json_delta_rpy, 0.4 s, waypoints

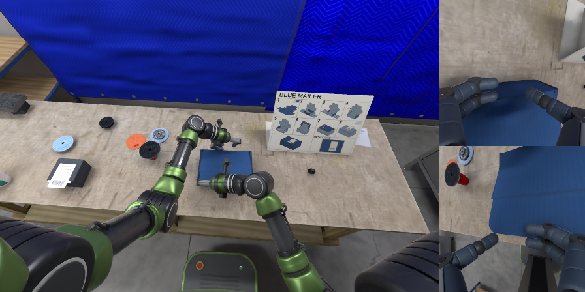R 392 44 1063, 31 35 -88, 11 -94 -33, 39, tips 0 -29 130, 12 28 131, -12 27 130. L 617 -14 983, 16 -34 -92, -7 -94 34, 40, tips 0 29 129, 12 -28 131, -12 -29 131. Base. Head 3 57. Camera 102 3 1792, 54 3 -84, 5 -100 0

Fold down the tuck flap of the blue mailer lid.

{"right": {"position": {"x": 12.0, "y": 0.4, "z": -19.8}, "rotation": {"roll": -0.1, "pitch": -23.4, "yaw": 0.3}, "grip": 0.32, "thumb": {"thumb_x": 0.0, "thumb_y": -0.2, "thumb_z": 0.1}, "index": {"index_x": 0.0, "index_y": 0.5, "index_z": -0.1}, "middle": {"middle_x": 0.0, "middle_y": 2.0, "middle_z": 2.0}}, "left": {"position": {"x": -1.7, "y": -0.1, "z": -0.6}, "rotation": {"roll": 0.0, "pitch": 0.2, "yaw": 0.4}, "thumb": {"thumb_x": 0.0, "thumb_y": 0.2, "thumb_z": 0.1}, "index": {"index_x": 0.0, "index_y": -0.4, "index_z": 0.1}, "middle": {"middle_x": 0.0, "middle_y": 0.8, "middle_z": -0.6}}, "base": {"forward": 0.0, "left": -0.1, "turn_left": 0.0}}
